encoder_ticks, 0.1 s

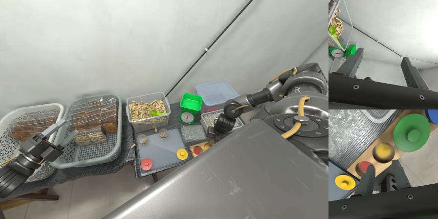R joints 60 75 -117 117 -40 -27 -15, 239 -455 114, -3 3 -100, -70 -71 0, 34. L joints 10 21 10 116 -66 3 134, 512 165 411, 50 -86 0, 0 0 100, 75. Torso joints 899. Base. Head -30 52. Camera 115 -38 838, 53 -31 -79, -50 -87 0
2730,2906,718,3385,1589,1737,1879,34,2167,2288,2159,3362,1301,2084,3568,75,899,0,0,2048,1706,2639

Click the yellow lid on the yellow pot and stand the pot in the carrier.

2729,2820,734,3416,1534,1686,1998,34,2167,2289,2159,3363,1301,2084,3568,75,899,0,0,2048,1706,2638
